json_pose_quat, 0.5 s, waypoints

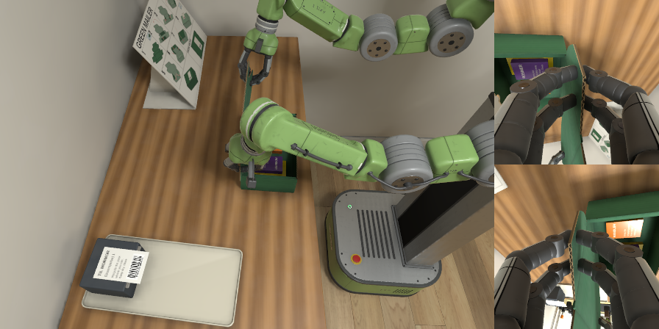R 630 -159 193, 23 27 -94, -96 21 -18, 0, tips 19 -8 146, 18 5 146, -18 6 145, -18 -6 146. L 635 144 193, 21 -30 -93, 98 9 20, 0, tips 19 8 146, 18 -5 146, -18 -5 146, -18 8 146. Base. Camera 591 596 867, 4 -55 -83, -100 -7 0
{"right": {"position": [0.630, -0.159, 0.193], "rotation": [0.177, -0.627, 0.758, 0.031], "gripper": 0.000, "thumb": [0.019, -0.008, 0.146], "index": [0.018, 0.005, 0.146], "middle": [-0.018, 0.006, 0.145], "ring": [-0.018, -0.006, 0.146]}, "left": {"position": [0.635, 0.144, 0.193], "rotation": [0.184, 0.675, 0.714, -0.035], "gripper": 0.000, "thumb": [0.019, 0.008, 0.146], "index": [0.018, -0.005, 0.146], "middle": [-0.018, -0.005, 0.146], "ring": [-0.018, 0.008, 0.146]}, "base": [0.000, 0.000, 0.000]}

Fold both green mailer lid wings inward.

{"right": {"position": [0.619, -0.156, 0.193], "rotation": [0.181, -0.539, 0.822, 0.023], "thumb": [0.019, 0.015, 0.132], "index": [0.018, -0.027, 0.124], "middle": [-0.018, -0.024, 0.125], "ring": [-0.018, 0.027, 0.124]}, "left": {"position": [0.625, 0.142, 0.193], "rotation": [0.184, 0.592, 0.784, -0.029], "thumb": [0.019, -0.016, 0.133], "index": [0.018, 0.027, 0.125], "middle": [-0.018, 0.027, 0.125], "ring": [-0.018, -0.024, 0.125]}}
